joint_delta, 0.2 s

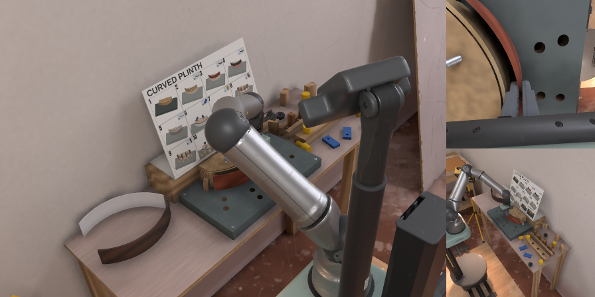R joints 149 -44 110 111 49 61 -151, 479 -159 943, 0 0 -100, -100 0 0, 5. Torso joints 507. Base. Camera -334 694 1958, 58 -52 -63, -71 -70 -7

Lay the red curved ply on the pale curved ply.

R500499501501501499500511
